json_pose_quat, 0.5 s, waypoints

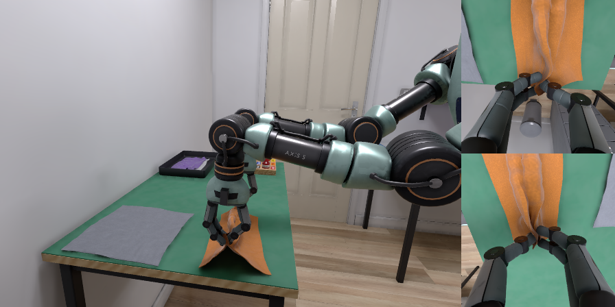R 651 -100 72, 5 6 -100, 100 -2 5, 0, tips 0 -11 143, 12 5 144, -12 6 144. L 652 95 71, 5 -5 -100, -100 2 -5, 0, tips 0 10 143, 12 -2 146, -12 -3 143. Base. Camera 564 579 386, 16 -96 -24, -99 -17 2
{"right": {"position": [0.651, -0.100, 0.072], "rotation": [0.004, -0.713, -0.700, -0.039], "gripper": 0.000, "thumb": [0.000, -0.011, 0.143], "index": [0.012, 0.005, 0.144], "middle": [-0.012, 0.006, 0.144]}, "left": {"position": [0.652, 0.095, 0.071], "rotation": [0.003, 0.698, -0.715, 0.036], "gripper": 0.000, "thumb": [0.000, 0.010, 0.143], "index": [0.012, -0.002, 0.146], "middle": [-0.012, -0.003, 0.143]}, "base": [0.000, 0.000, 0.000]}

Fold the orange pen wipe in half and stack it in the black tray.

{"right": {"position": [0.664, -0.100, 0.116], "rotation": [-0.005, -0.709, -0.700, -0.083], "thumb": [0.000, 0.007, 0.133], "index": [0.012, -0.009, 0.138], "middle": [-0.012, -0.008, 0.137]}, "left": {"position": [0.665, 0.094, 0.115], "rotation": [-0.002, 0.695, -0.714, 0.083], "thumb": [0.000, -0.008, 0.133], "index": [0.012, 0.018, 0.136], "middle": [-0.012, 0.006, 0.138]}}
